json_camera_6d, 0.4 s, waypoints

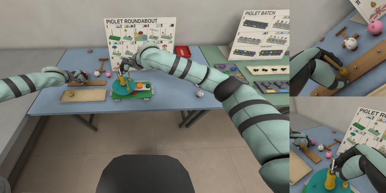R -116 -117 512, -55 59 59, -31 -80 51, 0, tips 9 37 102, 20 43 106, 4 42 105. L -376 -98 652, 12 43 89, 12 89 -45, 28, tips 13 -19 104, 20 -60 105, 5 -60 105. Base. Head 1 46. Camera 518, 0 -54 -84
{"right": {"position": [-0.116, -0.117, 0.512], "rotation": [-0.777, -0.094, -0.622, -0.314, -0.800, 0.512], "gripper": 0.000, "thumb": [0.009, 0.037, 0.102], "index": [0.020, 0.043, 0.106], "middle": [0.004, 0.042, 0.105]}, "left": {"position": [-0.376, -0.098, 0.652], "rotation": [0.986, -0.158, -0.060, 0.115, 0.888, -0.446], "gripper": 0.028, "thumb": [0.013, -0.019, 0.104], "index": [0.020, -0.060, 0.105], "middle": [0.005, -0.060, 0.105]}, "base": [0.000, 0.000, 0.000], "head": [0.017, 0.803]}

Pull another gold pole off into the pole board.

{"right": {"position": [-0.117, -0.115, 0.512], "rotation": [-0.776, -0.094, -0.624, -0.315, -0.799, 0.512], "gripper": 0.000, "thumb": [0.014, 0.045, 0.100], "index": [0.018, 0.037, 0.103], "middle": [0.004, 0.034, 0.101]}, "left": {"position": [-0.377, -0.118, 0.620], "rotation": [0.986, -0.158, -0.060, 0.115, 0.888, -0.445], "gripper": 0.028, "thumb": [0.013, -0.019, 0.104], "index": [0.020, -0.060, 0.105], "middle": [0.005, -0.059, 0.104]}, "base": [0.000, 0.000, 0.000], "head": [0.017, 0.803]}
